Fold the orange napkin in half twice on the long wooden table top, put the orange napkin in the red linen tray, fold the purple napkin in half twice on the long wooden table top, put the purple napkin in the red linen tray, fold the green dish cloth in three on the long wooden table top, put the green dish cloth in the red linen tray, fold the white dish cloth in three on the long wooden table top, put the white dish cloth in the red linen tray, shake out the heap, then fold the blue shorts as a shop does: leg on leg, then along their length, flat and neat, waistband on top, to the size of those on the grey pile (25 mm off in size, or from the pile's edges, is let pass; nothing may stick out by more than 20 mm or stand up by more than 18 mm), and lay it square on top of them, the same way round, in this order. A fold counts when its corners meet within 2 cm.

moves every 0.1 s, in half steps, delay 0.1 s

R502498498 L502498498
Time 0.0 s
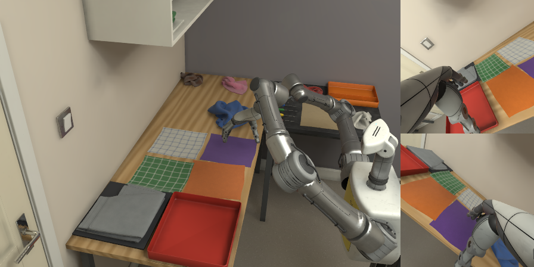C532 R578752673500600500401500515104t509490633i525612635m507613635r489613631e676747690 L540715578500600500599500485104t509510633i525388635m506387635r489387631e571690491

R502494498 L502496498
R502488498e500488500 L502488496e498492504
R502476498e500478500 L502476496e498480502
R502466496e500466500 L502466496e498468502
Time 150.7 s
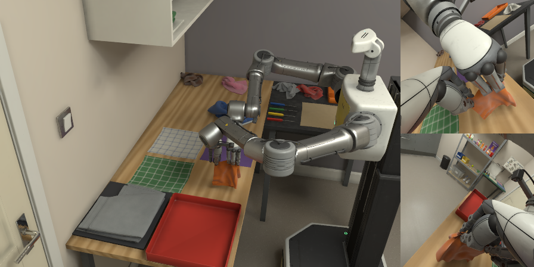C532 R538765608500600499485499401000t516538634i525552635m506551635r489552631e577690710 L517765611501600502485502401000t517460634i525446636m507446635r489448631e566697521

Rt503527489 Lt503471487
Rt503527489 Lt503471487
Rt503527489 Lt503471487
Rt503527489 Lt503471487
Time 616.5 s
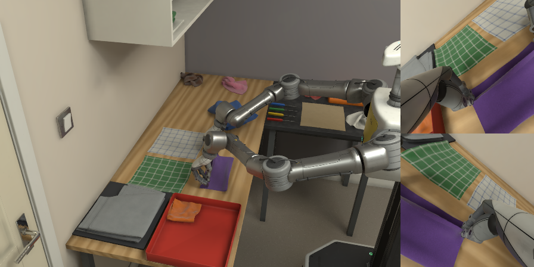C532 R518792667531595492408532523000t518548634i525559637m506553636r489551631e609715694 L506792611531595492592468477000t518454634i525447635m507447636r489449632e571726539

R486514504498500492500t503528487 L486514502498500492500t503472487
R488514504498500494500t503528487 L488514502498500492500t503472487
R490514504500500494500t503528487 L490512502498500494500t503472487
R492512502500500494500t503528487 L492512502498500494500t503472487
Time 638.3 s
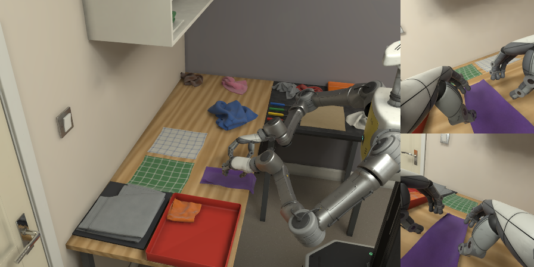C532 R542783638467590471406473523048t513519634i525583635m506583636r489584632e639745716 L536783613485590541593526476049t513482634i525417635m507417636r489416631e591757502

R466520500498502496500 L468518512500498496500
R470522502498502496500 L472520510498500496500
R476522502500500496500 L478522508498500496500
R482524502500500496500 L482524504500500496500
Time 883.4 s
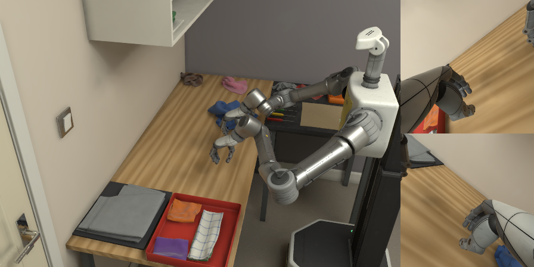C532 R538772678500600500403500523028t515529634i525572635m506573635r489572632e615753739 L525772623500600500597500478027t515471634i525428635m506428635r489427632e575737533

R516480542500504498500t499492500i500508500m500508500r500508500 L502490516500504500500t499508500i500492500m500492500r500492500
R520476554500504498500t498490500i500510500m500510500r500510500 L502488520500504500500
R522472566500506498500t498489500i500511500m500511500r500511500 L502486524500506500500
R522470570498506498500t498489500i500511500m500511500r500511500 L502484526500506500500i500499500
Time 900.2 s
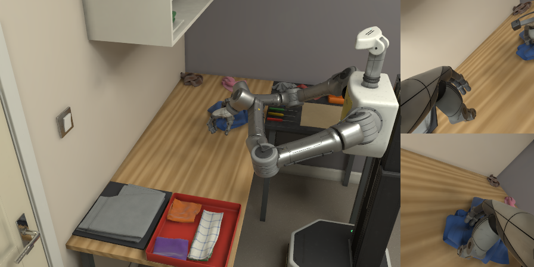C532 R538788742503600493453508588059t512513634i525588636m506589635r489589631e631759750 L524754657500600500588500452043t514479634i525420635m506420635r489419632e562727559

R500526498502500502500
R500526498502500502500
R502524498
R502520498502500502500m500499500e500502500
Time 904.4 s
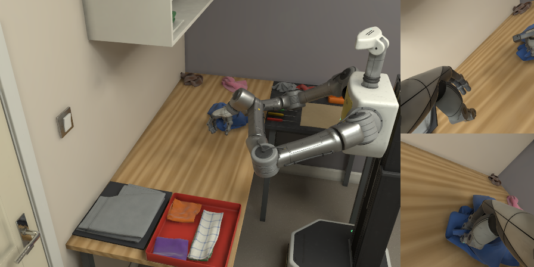C532 R538796742502600495453505588002t516537635i525553635m508557636r489552631e632761749 L524754657500600500588500452043t514479634i525420635m506420635r489419632e562728559

Rt507548474i493475486m498484492
Rt507548474
Rt507548474
Rt507547474r500498499
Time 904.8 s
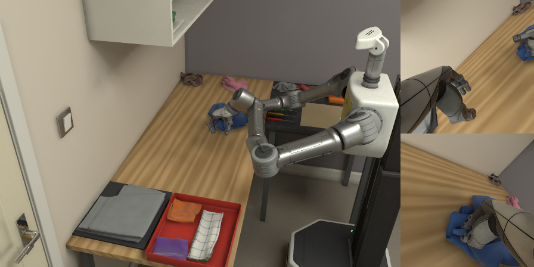C532 R538796742502600495453505588000t516538635i525554636m502555635r489547629e632761749 L524754657500600500588500452043t514479634i525420635m506420635r489419632e562728559

Rt507547474m504487493r500499499
Rt507547474
Rt507547474
Rt507547474
Rt507547474
Rt507547474
Rt507547474
Rt507547474
Rt507547474
Rt507547474
Rt507547474
Rt507547474
Rt507547474
Rt507547474
Rt507547474
Rt507547474
Rt507547474
Rt507547474
Rt507547474
Rt507547474
R502496498t507547474 L504498498
R502486498502498500500t507547474 L506496494500502502500
R502474498504496502500t507547474 L508496488502504504500
R502460496506494504500t507546474 L510494484506504506500
R502448494506492504500t507546474 L512492480508504508500
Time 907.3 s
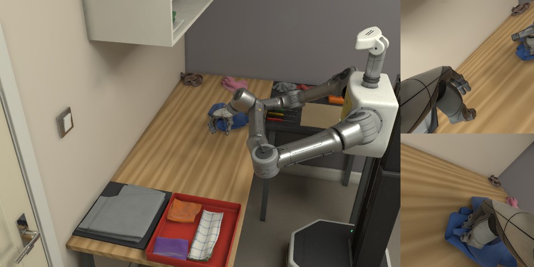C532 R538792742501600497451503587000t517539635i525554636m502554635r489546628e632760751 L525754655498600501587502450043t514479634i525420635m506420635r489419632e563728556

R502438494508490506500t507546475 L514492478508506508500
R502434494508490506500t507545475 L516492476506506510500
R502434494508490506500t506545475i492473486 L516492476508506510500
R502434494510490506500t506545475e490472514 L514492474508506510500
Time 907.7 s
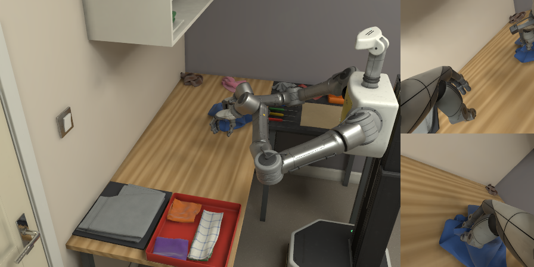C532 R538780741497600503445496584000t517540635i526555636m502554635r489546628e631756753 L527752651491599507584511447043t514479634i525420635m506420635r489419632e566731548

R500436492510488506500t506545475e490470516 L514492474508506508500
R500436490510486508500t506545475 L516490476508506508500
R502436488510484510500t506545475 L516492476508506510500
R502436486510484512500t506545475 L516492476508506510500
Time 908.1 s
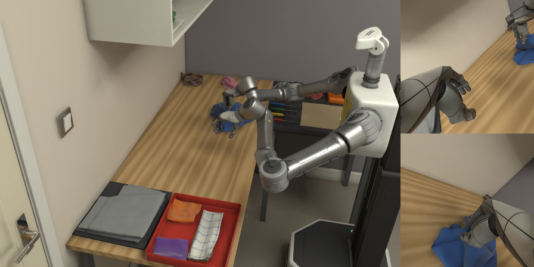C532 R537766740491599510438486577000t517540635i526555636m502554635r489546628e630751757 L530751646485598514581520444043t514479634i525420635m506420635r489419632e570733540

R500436484512484512500t506545475 L516492476508506508500
R500436482512484512500t506545475 L516492476508506508500
R500438480512484512500t506545475e494472512 L514492476506506510500
R500438480510484512500t506545475 L514492476506504510500
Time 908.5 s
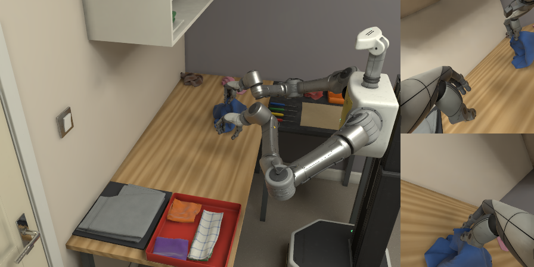C532 R536753737481597517431474568000t517541635i526555636m502553635r489545628e630746759 L532749642479596520577528442043t514479634i525420635m506420635r489419632e575735532

R500438480510484512500t506544475 L516492476508504510500
R500440478510484510500t506544475 L516492476508506508500
R500438478512484512500t506544475 L514492476508506508500
R502438480512484512500t506544475 L514492476508506510500
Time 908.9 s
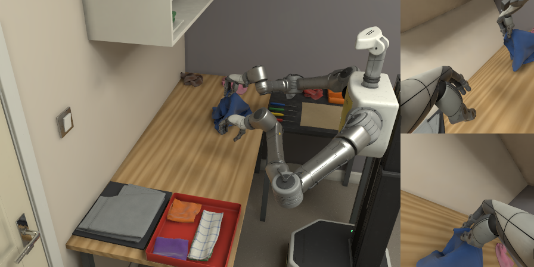C532 R535740733470593522426463557000t517541635i526555636m502553635r489545628e629741761 L535747637474593526572537441043t514479634i525420635m506420635r489419632e580737524

R504440480510486512500t506544475e494472510 L516494476508506510500
R502438478506486514500t506544475 L516492476508506510500
R502438478506488514500t506544475 L514492476508506510500e530500466
R502440478506488514500t506544475 L514492476508506510500
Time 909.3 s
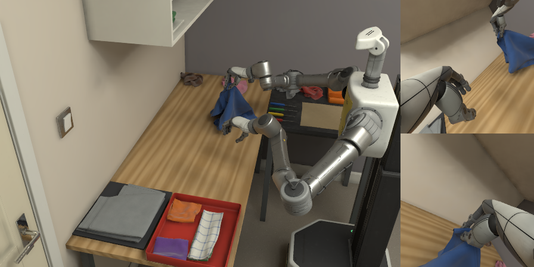C532 R535728729459588524425453546000t517541634i526555636m502553635r489545628e627736763 L537746632468589532566545441043t514479634i525420635m506420635r489419632e587738516

R502440476508488514500t506544475 L516492476508506510500
R504442478508488514500t506544475 L516494476508506508500
R504440476506488516500t506544475 L516494478508506508500
R504440476506488516500t506544475e492478502 L514492478508506510500
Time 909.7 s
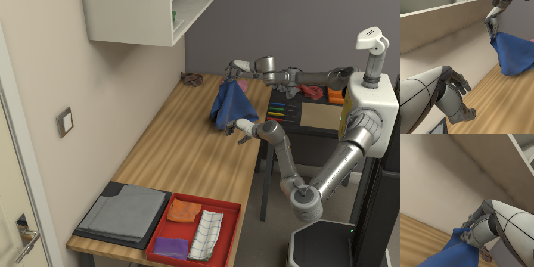C532 R535715724449582525427443537000t517541634i526555636m502553635r489545628e626732763 L540744627464585539560553441043t514479634i525420635m506420635r489419632e595739509

R504440476506488514500t506544475e490476500 L514492478508506510500
R504442476508488514500t506544475e492478502 L514492478508506510500
R504448476506490514500t506544475e492482500 L514494478506506508500
R504456480506492512500t506544475 L512496482506504508500
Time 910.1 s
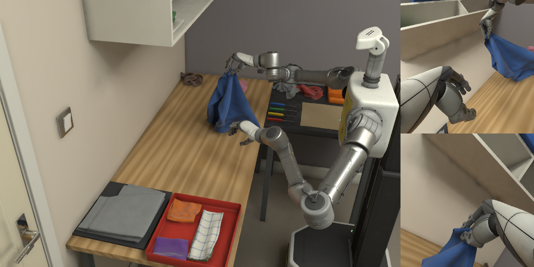C532 R534703719438575524431434528000t517541634i526555636m502553635r489545628e624727764 L542743623460580545554561441043t514479634i525420635m506420635r489419632e602741503

R504464484504492508500t506544475 L510494486504504506500
R504476490502494506500t506544475 L508496492504502504500
Rt506544475
Rt506544475
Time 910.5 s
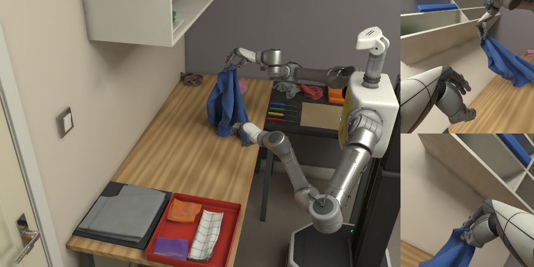C532 R534697715433571523433429523000t517541634i526555636m502553635r489545628e623726763 L544742620458577549550564442043t514479634i525420635m506420635r489419632e606742501

Rt506544475
Rt506544475
Rt506544475
Rt506544475
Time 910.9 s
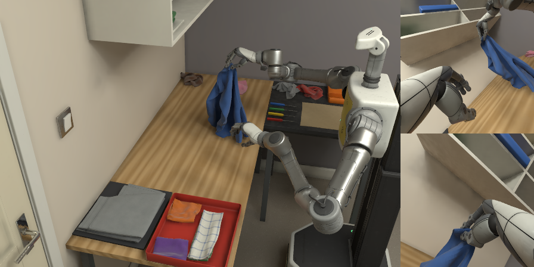C532 R534697716433571523433429523000t517541634i526555636m502553635r489545628e623726763 L544742620458577549550564442043t514479634i525420635m506420635r489419632e606742501

R504498502t506544475 L502498502
R504498504t506544475
Rt506544475
Rt506544475 L504498500
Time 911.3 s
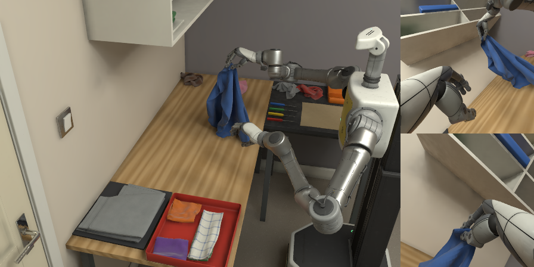C532 R534697716433571523433429523000t517541634i526555636m502553635r489545628e624726764 L544742621458577549550564442043t514479634i525420635m506420635r489419632e606742501

Rt506544475
Rt506544475
Rt506544475
Rt506544475
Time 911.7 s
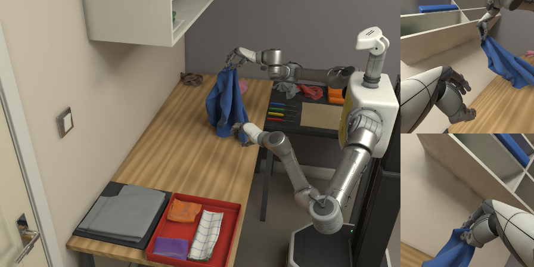C532 R534697716433571523433429523000t517541634i526555636m502553635r489545628e624726764 L544742621458577549550564442043t514479634i525420635m506420635r489419632e606742501

Rt506544475
Rt506544475
Rt506544475
Rt506544475
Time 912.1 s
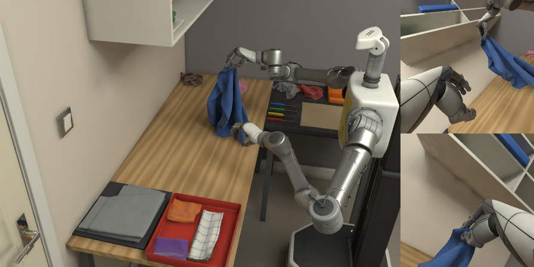C532 R534697716433571523433429523000t517541634i526555636m502553635r489545628e624726764 L544742621458577549550564442043t514479634i525420635m506420635r489419632e606742501

Rt506544475
Rt506544475
Rt506544475
Rt506544475
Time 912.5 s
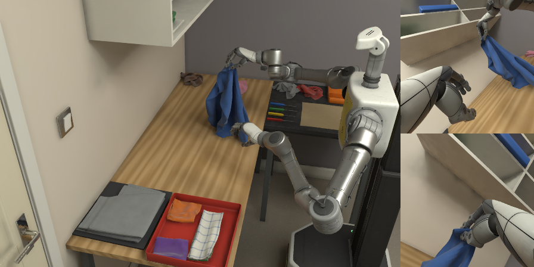C532 R534697716433571523433429523000t517541634i526555636m502553635r489545628e624726764 L544742621458577549550564442043t514479634i525420635m506420635r489419632e606742501

Rt506544475
Rt506544475
Rt506544475
Rt506544475
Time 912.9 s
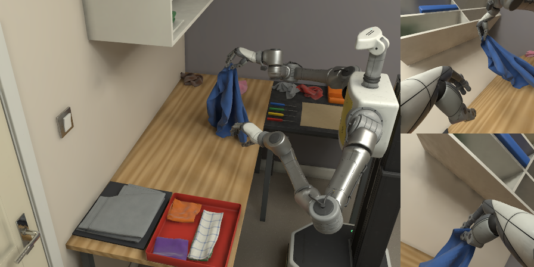C532 R534697716433571523433429523000t517541634i526555636m502553635r489545628e624726764 L544742621458577549550564442043t514479634i525420635m506420635r489419632e606742501

Rt506544475
Rt506544475
Rt506544475
Rt506544475
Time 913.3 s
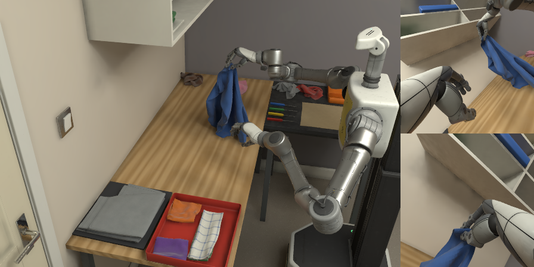C532 R534697716433571523433429523000t517541634i526555636m502553635r489545628e624726764 L544742621458577549550564442043t514479634i525420635m506420635r489419632e606742501

Rt506544475
Rt506544475
Rt506544475
Rt506544475
Rt506544475
Rt506544475
Rt506544475
Rt506544475
Rt506544475
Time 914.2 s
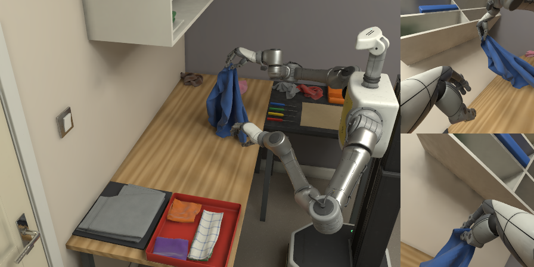C532 R534697716433571523433429523000t517541634i526555636m502553635r489545628e624726764 L544742621458577549550564442043t514479634i525420635m506420635r489419632e606742501

Rt506544475
Rt506544475
Rt506544475
Rt506544475
Rt506544475
Rt506544475
Rt506544475
R504496500t506544475
R504492500t506544475 L502492500
R504482500t506544475e498482500 L502482500e496482502
R504468500t506544475e500468500 L502470500e498470502
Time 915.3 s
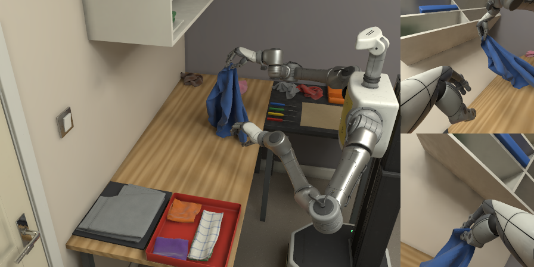C532 R534696716433571523433429523000t517541634i526555636m502553635r489545628e623725764 L544740621458577549550564442043t514479634i525420635m506420635r489419632e606740501

R504456500t506544475e500458500 L504460500e498460502
R504448500t506544475e496456498 L504450500e494454502
R504446500t506544475e494454498 L502448500e492452502
R502452500t506544475e496458498 L502452502e494456502
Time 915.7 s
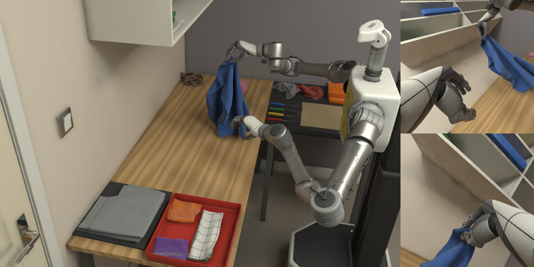C532 R534686716433571523433429523000t517541634i526555636m502553635r489545628e623715764 L544731621458577549550564442043t514479634i525420635m506420635r489419632e605731501

R502456500t506544475e498460498 L504456502e496460502
R504460500t506544475e500462498 L504460500e498462502
R504458500t506544475e498460500 L502460500e498462502
R504458500t506544475e500460500 L502460500e498462502
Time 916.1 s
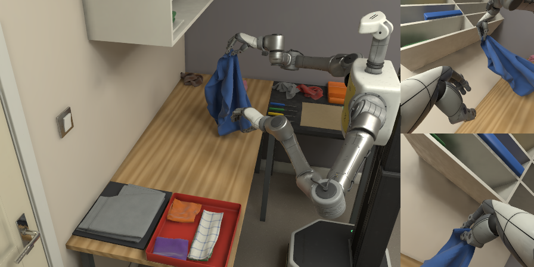C532 R534677716433571523433429523000t517541634i526555636m502553635r489544628e623707764 L544722621458577549550564442043t514479634i525420635m506420635r489419632e605722501

R504456500t506544475e498460498 L502458500e498460502
R504460500t506544475e500462498 L504458500e498462502
R504458500t506544475e498460498 L504458500e498462502
R504460500t506544475e500460500 L504460500e498464504
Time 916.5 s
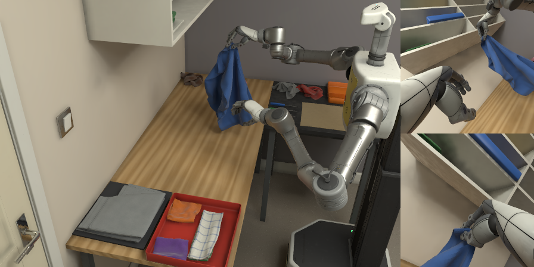C532 R534669716433571523433429523000t517541634i526555636m502553635r489544628e623698764 L544714621458577549550564442043t514479634i525420635m506420635r489419632e605714501

R504458500t506544475e500460498 L502460500e498462504
R504454500t506544475e498458498 L502456500e496458502
R504454500t506544475e498458498 L502456500e496458502
R504458500t506544475e498460498 L504458500e496460502
